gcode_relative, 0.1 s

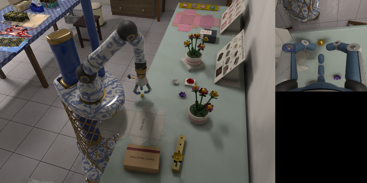R 151 318 47, 1 0 -100, 9 100 0, 31, tips 0 -24 133, 20 12 132, -20 12 133. Base. Camera 930 -366 1085, -55 45 -70, 67 74 -5

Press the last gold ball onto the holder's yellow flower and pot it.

G91 G1 X-0.1 Y-0.3 Z-7.8 A0.1 B0.2 C0.0 S30.8
